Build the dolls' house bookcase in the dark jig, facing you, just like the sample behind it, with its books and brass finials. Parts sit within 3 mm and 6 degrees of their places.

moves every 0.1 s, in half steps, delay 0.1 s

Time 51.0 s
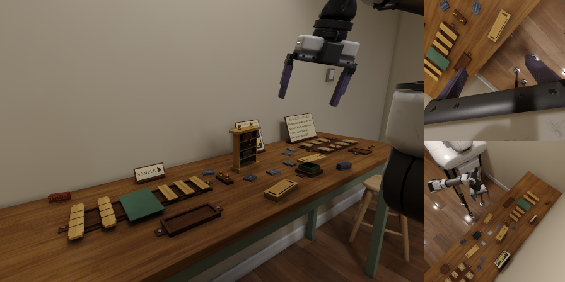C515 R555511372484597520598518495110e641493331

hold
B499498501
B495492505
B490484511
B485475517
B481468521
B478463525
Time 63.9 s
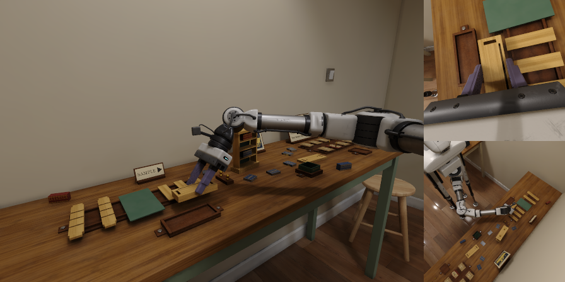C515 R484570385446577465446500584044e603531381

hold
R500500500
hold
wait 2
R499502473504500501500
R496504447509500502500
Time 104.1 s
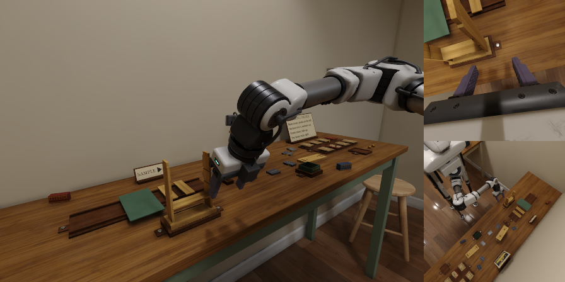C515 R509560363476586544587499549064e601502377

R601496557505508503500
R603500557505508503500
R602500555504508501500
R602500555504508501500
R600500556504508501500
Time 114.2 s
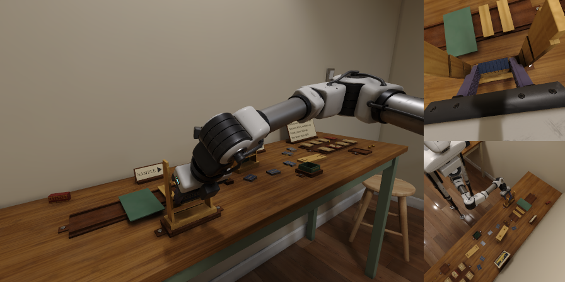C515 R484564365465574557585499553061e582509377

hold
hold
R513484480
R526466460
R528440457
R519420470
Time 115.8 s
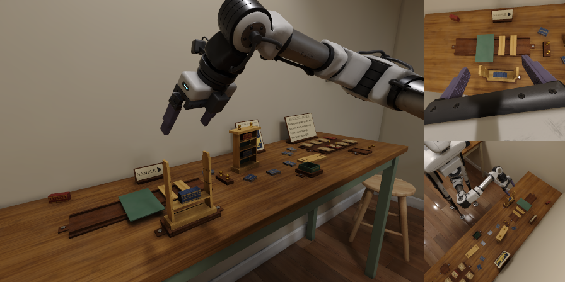C515 R484521365450573546567499574107e592501376

R475500538501460504500
R477502535501458504500
R479500537501458504500
R479502537501460502500
R478500535501460502500
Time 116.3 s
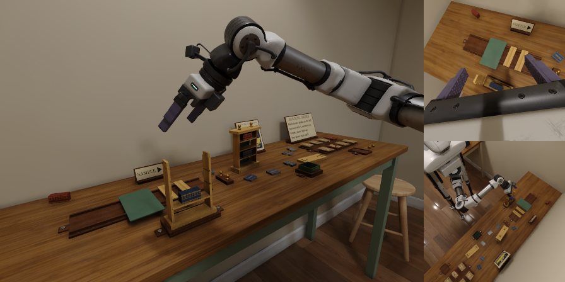C515 R478521374435571526537500593109e598512380

R478500533501460504500
R478500535501460504500
R481502536501460504500
R480500534501458502500
R480500534499458502500
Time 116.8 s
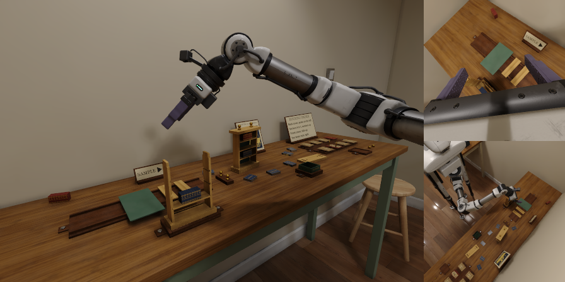C515 R473521383428570502503500600109e596521381

R480500534499460502500
R483502536499460504500
R485508535501460504500
R484520533501460502500
R484550531501464502500
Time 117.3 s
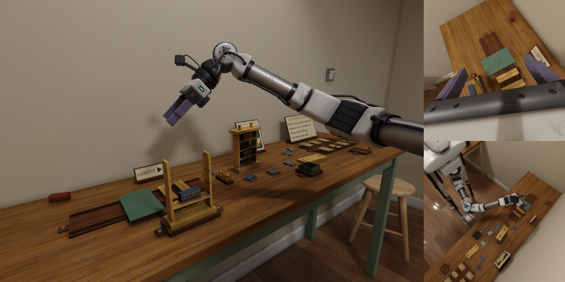C515 R469521392430568476468501595109e584525379

R487580527499468502500
R493604519498478501500
R496614509500488500500
R499616502
R500616500
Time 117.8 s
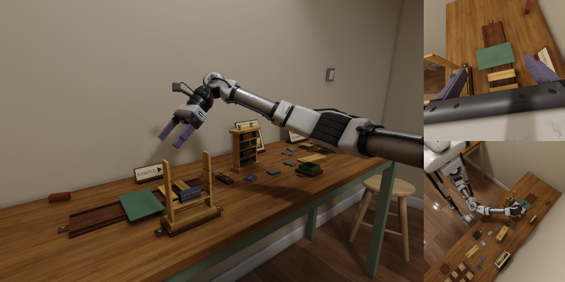C515 R466541398437567460447501585109e575533377

R502608499
R501598498
R500582500
R499568498
R500540500
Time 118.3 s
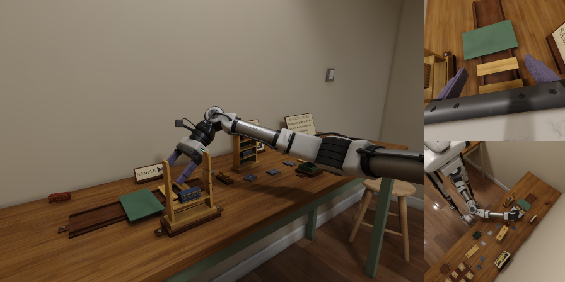C515 R466567398437567460447500585109e579548376

hold
hold
hold
hold
R499516498
R499530498501500502500
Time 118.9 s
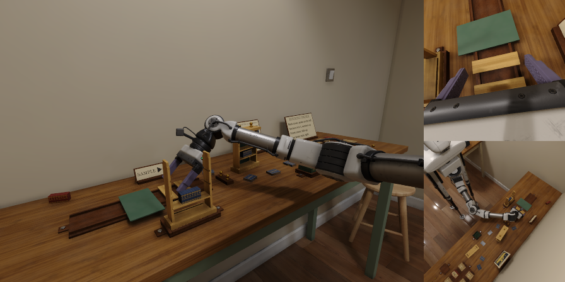C515 R466572398437567460447500585109e579550376

R500536500
R500528500
R502516499e498516494
Re497510497
R500500500
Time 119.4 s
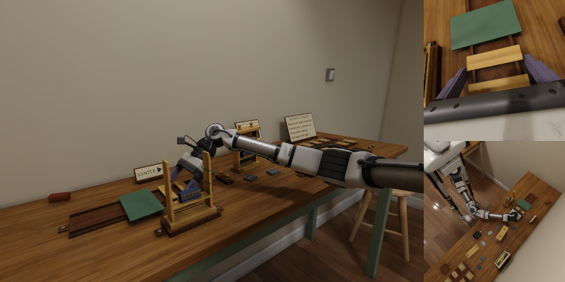C515 R466579398437566460447500585109e580555375

R498500501500500500460
R500500500500500500460
R500500500500500500460
hold
hold
R500500500500500500490
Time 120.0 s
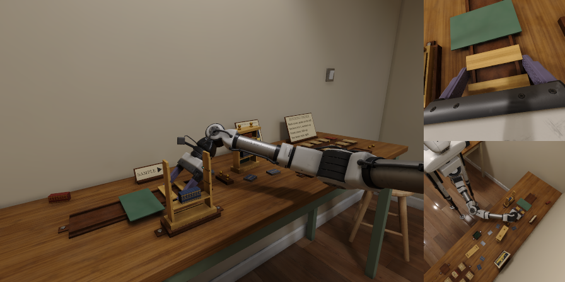C515 R466579398437566460447500585101e579555374

R500500500500500500490
R500500500500500500490
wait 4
R500486500
R500468500500502500500
R499434502500514500500
R498408507500526500500
R496388509500536500500
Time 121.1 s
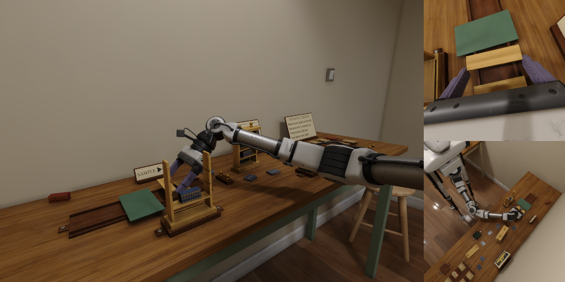C515 R466570398434566464452500588101e580553375

R496382509500540500500
R498380507500540500500
R501382502500540500500
R508396492500542500500
R516414475500542500500
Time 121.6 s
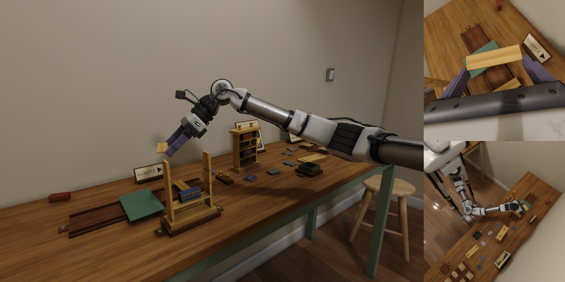C515 R466541399427567488484500599101e587539379

R526438451500542500500
R535458432500542500500e547468506
R545480415500542500500
R551492405498540501500
R553498398498540501500
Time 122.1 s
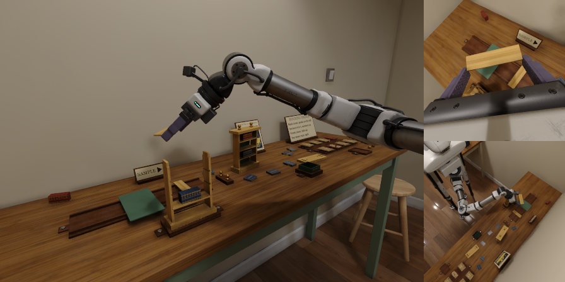C515 R474529384427567516520499598101e598528381

R553498396498540499500
R553500396498540499500
R553502398498540499500
R551512405499542498500
R546526417499542498500
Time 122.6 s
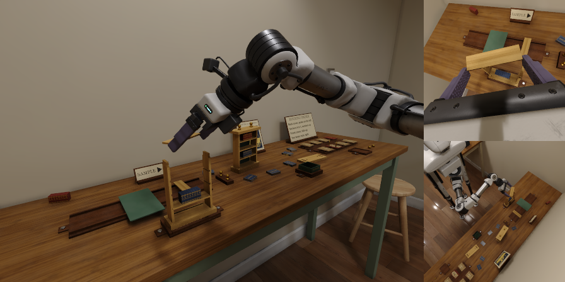C515 R487529358436566539552500585101e600517380

R536550436499542498500
R528572457498542499500e436472486
R518596481498540499500e442474485
R510604497499536498500
R500596508500526500500e457508493
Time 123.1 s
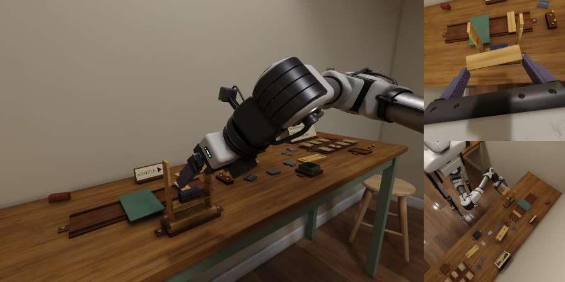C515 R495546347454567558579500562101e587508377

R494574510500516500500e471494493
R496542509e490482492
hold
hold
hold
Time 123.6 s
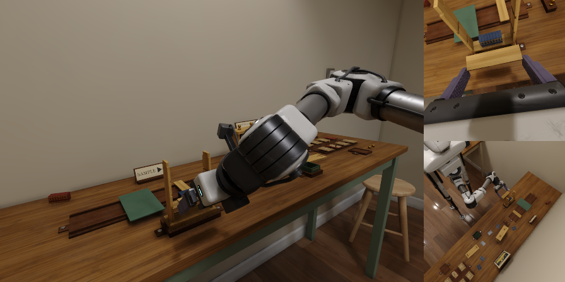C515 R494559349460567563585500553101e580507376

hold
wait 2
R492506515
R483510528
R480508534
R481504528
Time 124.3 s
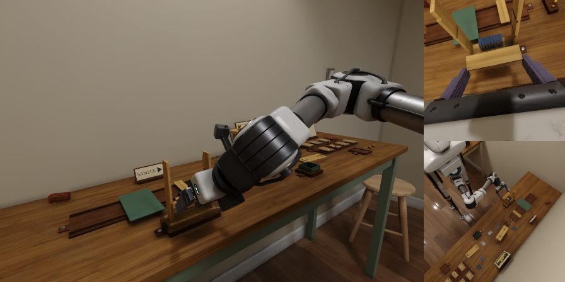C515 R492560352460567563585500553101e581508376

R485500523
R488500518
R490500517
R490500515
R492500510
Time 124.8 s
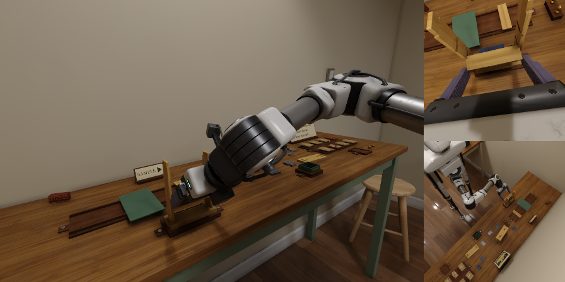C515 R489560358460567563584500553101e582508377

hold
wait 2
R499500504
R496500507500500500510
R496500507500502500508
hold
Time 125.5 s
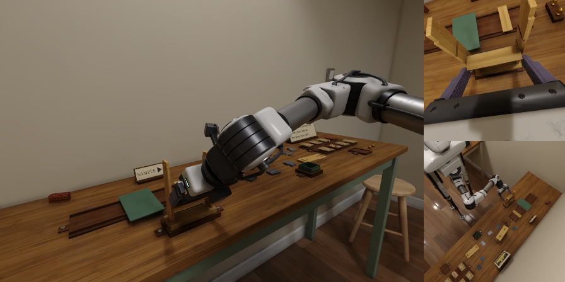C515 R488560359460567563584500554101e582509377

hold
R501500498
R506502490
R508506485
R510506483
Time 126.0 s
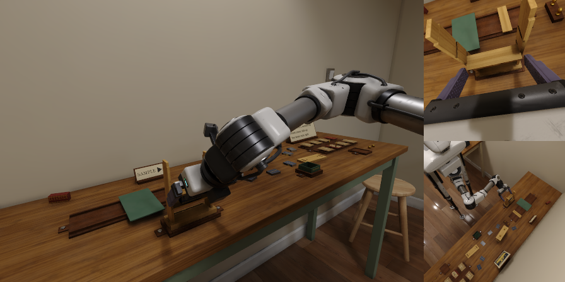C515 R488560359461567563585500553109e582509377

R510504485
hold
R503500495
hold
R499500498500498500461
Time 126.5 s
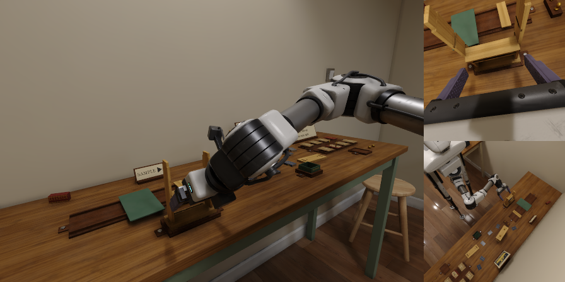C515 R490561356461567563585500553109e581509377

hold
hold
hold
hold
hold
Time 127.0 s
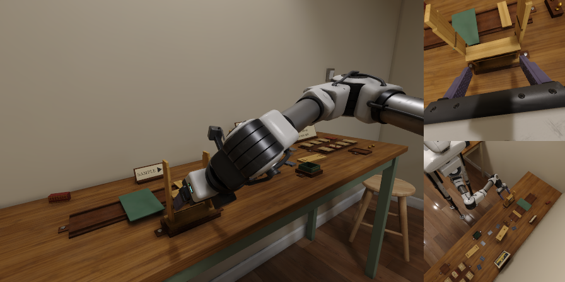C515 R490561356460567563584500554084e582509377

hold
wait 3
R494500508
R492500515
R490500517
R493500512
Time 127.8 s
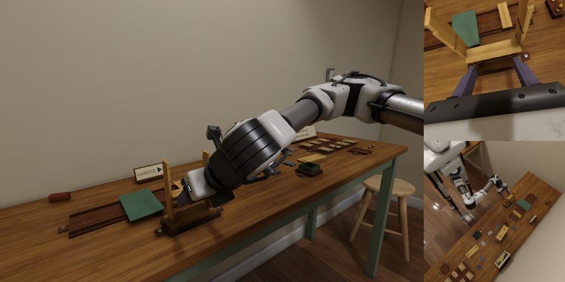C515 R489561357460567563584500554070e582509377

R492500510
R493502512
R494502510
R496500507
hold
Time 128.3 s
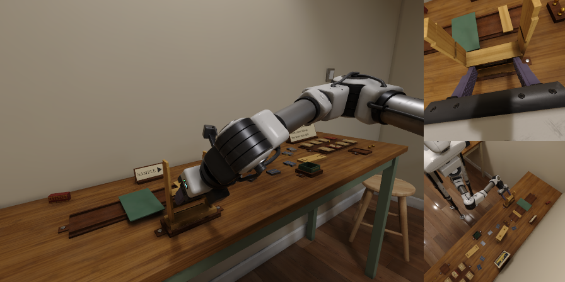C515 R487561360460567563584500554070e582510377

hold
hold
R506498492
R512492482
R519468470
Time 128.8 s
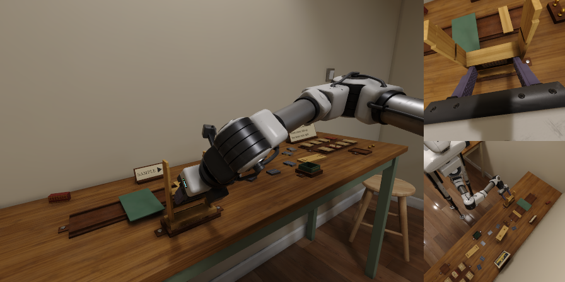C515 R487561360460567563584500554070e582509377

R520440466
R515408477
R505392496498498499540
R495396518498486499500
R488416532498472499500
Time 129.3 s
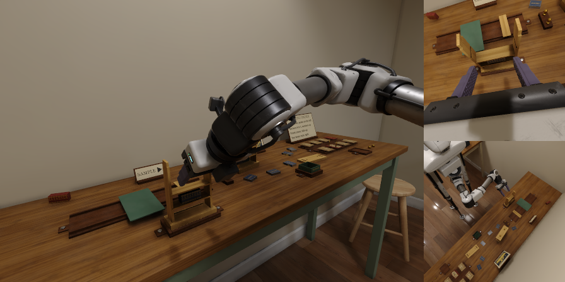C515 R491544354460567562584500554070e584502375

R485450545497464497500
R484478548495460497500
R482494548495458497500
R484500548497458497500
R484502548497458497500
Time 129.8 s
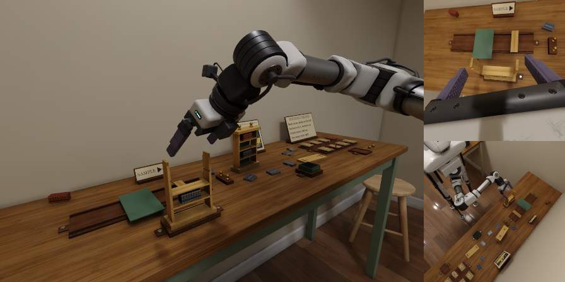C515 R487532364445570546565501576110e599505378

R486504547499458496500
R486502547499458496500
R488502547498458494500
R488502547498458494500
R488502547499458496500
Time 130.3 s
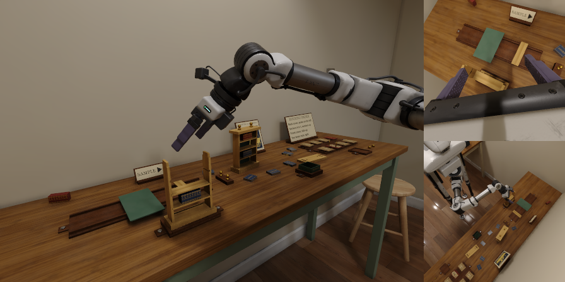C515 R484533376436574522533500594110e607515380

R487502545499458496500
R487502545500458494500
R490502546500458494500
R490502546501458496500
R490502548501458496500
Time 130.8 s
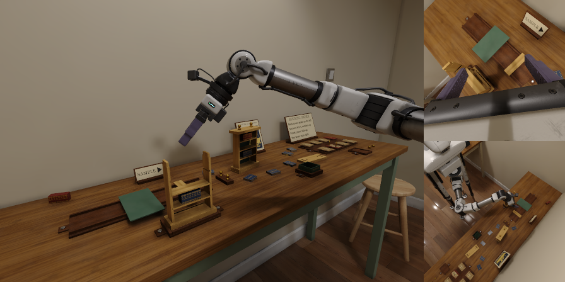C515 R481533388436577498497501600110e602522381

R490502546503458495500
R492506546503458495500
R492516548503458495500
R494542545503462495500
R494572539503466495500
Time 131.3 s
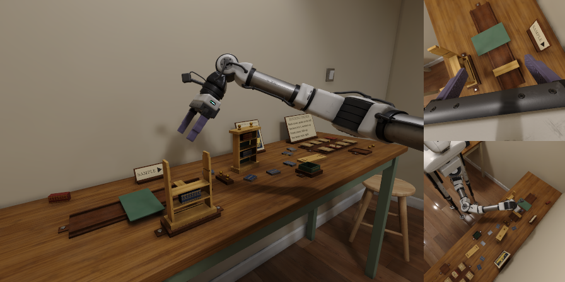C515 R479534400444579476462500592110e588523380

R497600526503478497500
R497614513502490499500
R501612504
R500602500500500500500
R499586498
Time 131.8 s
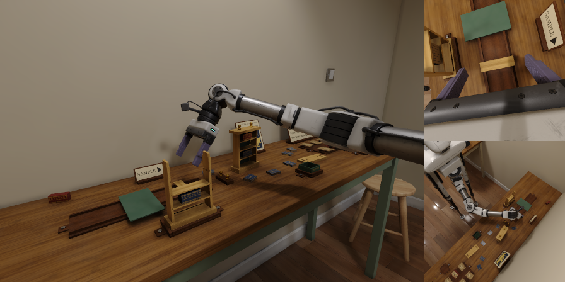C515 R478558406450581468447500585110e582533379

R501572498
R502542499
hold
hold
hold
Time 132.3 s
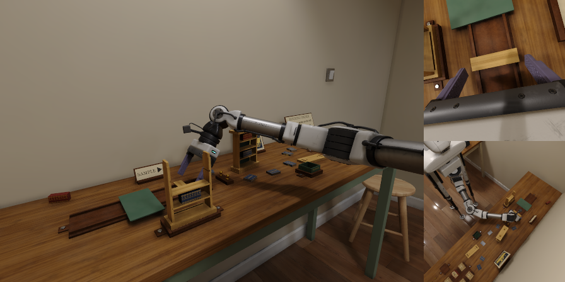C515 R478572405450581468447500585110e584541379

hold
R500516500
R499530498
R499538498
R500528500
R502516499
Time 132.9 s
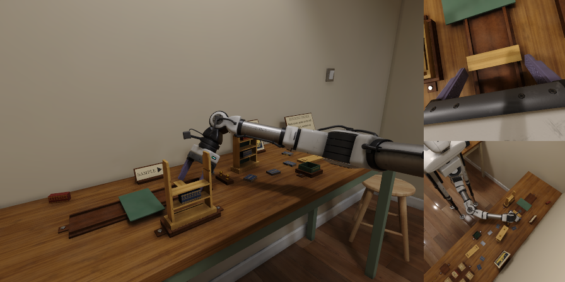C515 R478578405450581468447500585110e584543378

hold
hold
R500500500500498500460
R500500500500498500460
R498500501500500500460
hold
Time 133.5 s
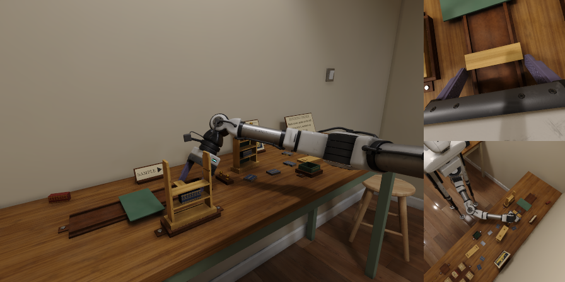C515 R478579405450581468446500584110e584544378

hold
R500500500500500500490
R500500500500500500490
R500500500500500500490
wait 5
R500486500
R500470500500502500500
R500444494500514500500
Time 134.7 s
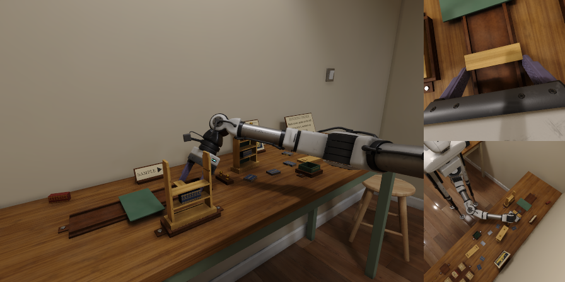C515 R478578405450581468447500585101e584544378

R503426487500528500500
R504410484502538499500
R504408484500540500500
R504408484500540500500e531460506
R504408484500540500500e524458504
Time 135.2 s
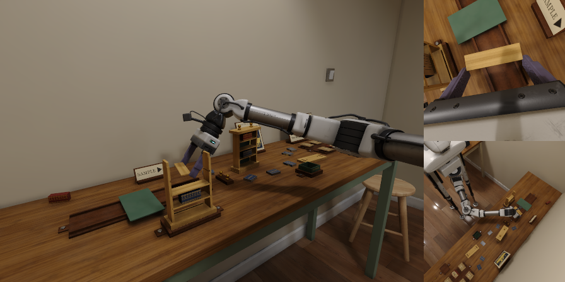C515 R478560402444581481468500595101e592535380

R505412480500540500500e521448502
R506416478500540500500e521438501
R508428469500540500500
R512438459498540501500
R515456448498540501500
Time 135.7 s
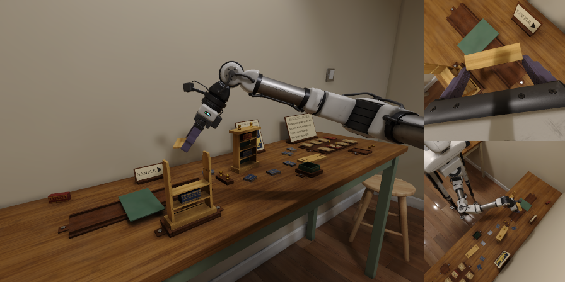C515 R480539397441581501502500600101e598522381

R519470439500540500500
R521484426500540500500
R523492417500540500500
R524498415498540501500
R524500415498540501500
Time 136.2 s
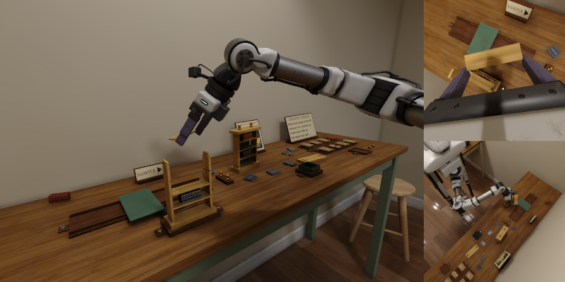C515 R485532380445581521536500593101e603510379

R525504416499540498500
R525510416499542498500
R524520423500542500500e459462486
R524532427498540501500e446490494
R522548436498540501500e436516501
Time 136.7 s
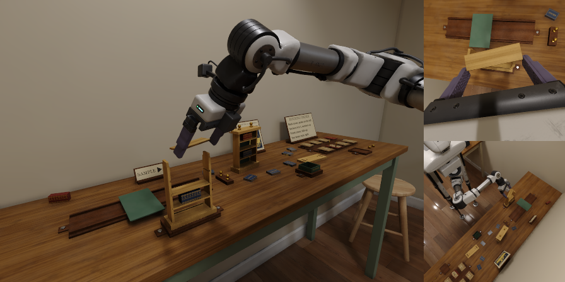C515 R491534359456581539566500575101e598498376

R518562445499538498500e434518500
R509568466499530498500
R500562485500518500500
R499540496498508501500
hold
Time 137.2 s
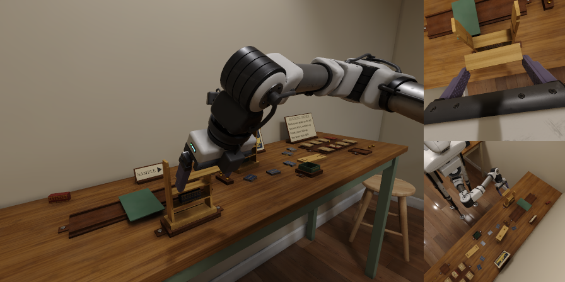C515 R494548349468581549584500554101e584501375

hold
R500500500500500500500
hold
hold
hold
R492504515
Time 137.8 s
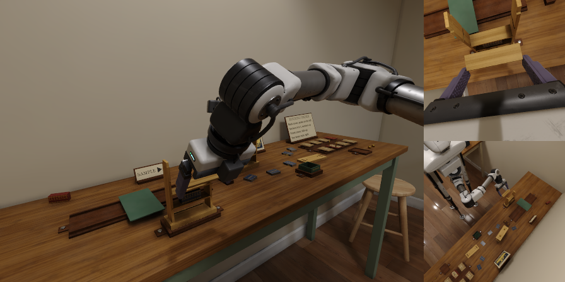C515 R494550349469581549585500553101e584502375

R483510528
R480510532
R483504528
R487500522
R489500520
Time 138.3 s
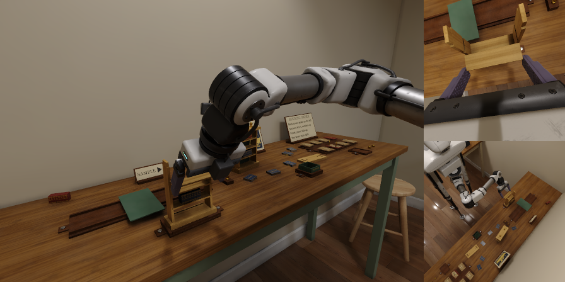C515 R491552354469581549585500553101e584504376

R488500518
R490500515
R494500510
hold
hold
